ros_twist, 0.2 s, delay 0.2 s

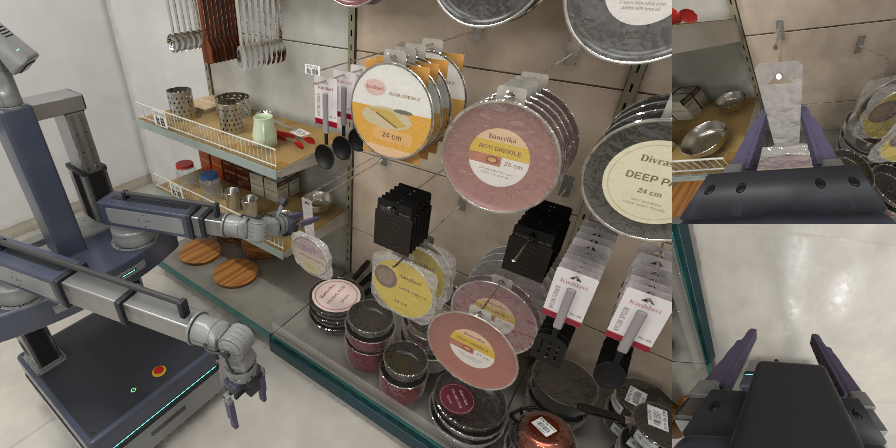R 755 23 575, 0 0 -100, 0 -100 0, 80. L 470 581 748, 0 96 -27, 100 0 0, 45. Camera 1314 -342 1517, -52 66 -54, 79 62 0

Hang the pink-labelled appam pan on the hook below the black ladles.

right_twist: {linear: {x: 0.000, y: 0.000, z: 0.000}, angular: {x: 0.00, y: 0.00, z: 0.00}}
right_gripper: {position: 0.080}
left_twist: {linear: {x: -0.002, y: 0.033, z: -0.015}, angular: {x: -0.06, y: 0.01, z: 0.00}}
left_gripper: {position: 0.035}
